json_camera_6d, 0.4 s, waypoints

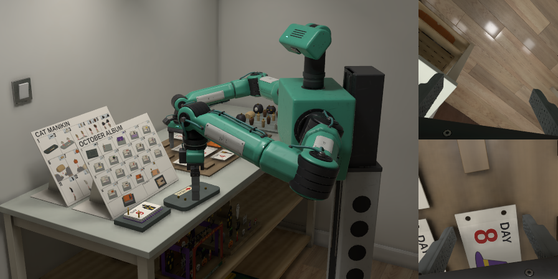R -132 35 2543, -1 95 32, -86 -16 47, 85. L -38 135 1557, 0 95 32, 2 32 -95, 110. Base. Camera 876, 0 -95 -32
{"right": {"position": [-0.132, 0.035, 2.543], "rotation": [-0.502, 0.269, -0.822, -0.865, -0.164, 0.475], "gripper": 0.085}, "left": {"position": [-0.038, 0.135, 1.557], "rotation": [1.000, -0.011, 0.022, 0.024, 0.319, -0.947], "gripper": 0.110}, "base": [0.000, 0.000, 0.000]}

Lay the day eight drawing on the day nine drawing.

{"right": {"position": [-0.132, 0.037, 2.543], "rotation": [-0.503, 0.269, -0.822, -0.864, -0.165, 0.475], "gripper": 0.070}, "left": {"position": [-0.038, 0.135, 1.557], "rotation": [1.000, -0.010, 0.022, 0.024, 0.319, -0.947], "gripper": 0.110}, "base": [0.000, 0.000, 0.000]}
